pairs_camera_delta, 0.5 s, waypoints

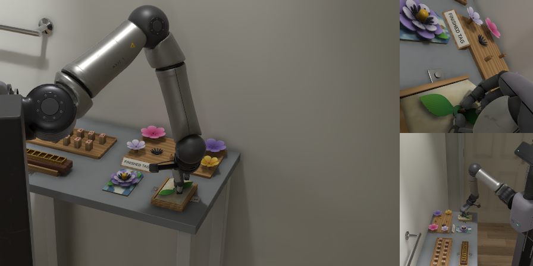R -57 143 1686, -6 88 47, -13 -48 87, 5, tips 15 26 91, 15 48 92, 6 38 54, -8 36 48. Base. Camera 1753, 5 -88 -48

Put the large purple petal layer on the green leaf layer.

position x=+1 y=-18 z=-10 grip=+11 thumb thumb_x=+0 thumb_y=-5 thumb_z=+0 index index_x=-1 index_y=+10 index_z=+0 middle middle_x=+0 middle_y=+0 middle_z=+5 ring ring_x=+0 ring_y=-2 ring_z=+6 | base forward=+0 left=+0 turn_left=+0.0
